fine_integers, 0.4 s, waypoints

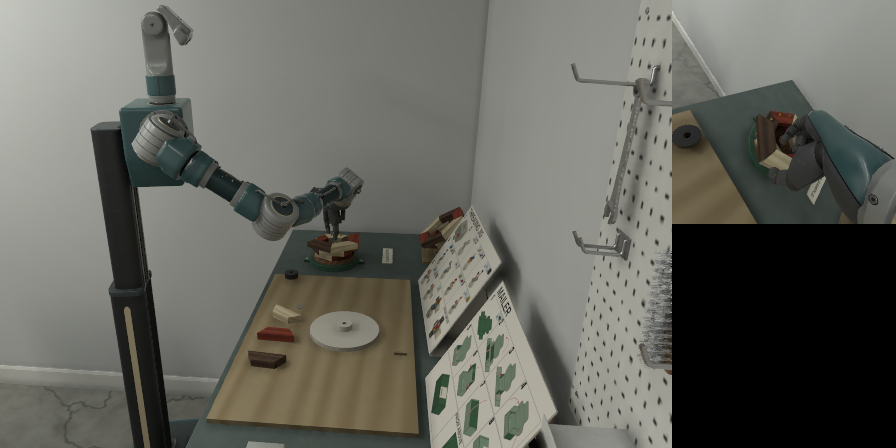R 525 106 1003, 0 0 -100, -24 97 0, 29, tips 15 16 124, 15 77 125, 6 44 74, -10 41 65, -21 39 58. Base. Camera 335 -1541 1648, 12 93 -35, 99 -12 0
52464,10567,100302,3763,-31171,63,2878,1476,1647,12406,1525,7698,12530,595,4351,7390,-994,4056,6532,-2116,3900,5833,0,0,0

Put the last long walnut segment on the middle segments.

45249,4982,103314,2097,-30985,59,2861,1484,1639,12407,1526,7694,12527,585,4345,7393,-994,4053,6620,-2114,3906,5904,21,79,6
